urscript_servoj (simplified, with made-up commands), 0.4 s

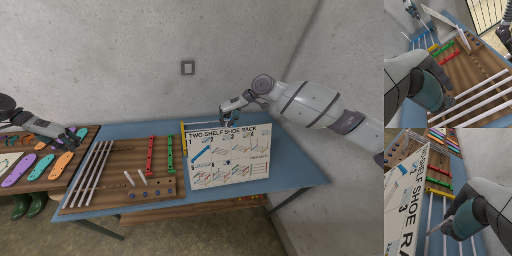R joints 78 60 -60 101 98 -66 -38, 676 -255 217, 0 0 -100, 33 94 0, 0, tips 22 44 153, 24 71 155, 9 55 79. L joints 81 74 -67 84 -60 81 95, 618 510 204, -1 -1 -100, 0 100 -1, 12, tips 21 -42 153, 29 -74 155, 6 -74 154. Torso joints 513. Base. Head -7 43. Camera 174 -10 690, 72 -9 -69, -12 -99 0
right: servoj([1.3553, 1.0390, -1.0434, 1.7660, 1.7058, -1.1451, -0.6553])
right: rq_move(255)
right: set_thumb([0.022, 0.044, 0.153])
right: set_index([0.024, 0.071, 0.155])
right: set_middle([0.009, 0.055, 0.079])
left: servoj([1.4128, 1.2854, -1.1677, 1.4668, -1.0439, 1.4212, 1.6629])
left: rq_move(229)
left: set_thumb([0.021, -0.042, 0.153])
left: set_index([0.029, -0.074, 0.155])
left: set_middle([0.006, -0.074, 0.154])
set_torso([0.513])
set_base([0.000, 0.000, 0.0000])
set_head([-0.1207, 0.7592])

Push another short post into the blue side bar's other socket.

right: servoj([1.3369, 1.1432, -1.0186, 1.6649, 1.8545, -1.2122, -0.9083])
right: set_thumb([0.023, 0.053, 0.151])
right: set_index([0.025, 0.062, 0.152])
left: servoj([1.4147, 1.2857, -1.1670, 1.4676, -1.0448, 1.4225, 1.6645])
left: rq_move(230)
left: set_thumb([0.022, -0.043, 0.153])
set_base([0.000, 0.000, -0.0002])
